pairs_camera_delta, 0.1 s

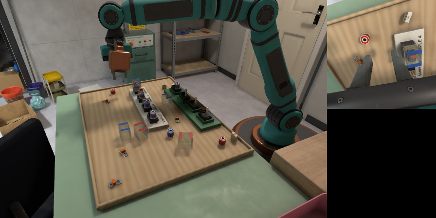R -177 -136 819, 1 84 54, 93 -20 30, 35. Camera 1263, 0 -84 -54

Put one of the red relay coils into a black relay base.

position x=-36 y=+34 z=+24 rotation rx=+0.1 ry=-0.2 rz=+0.3
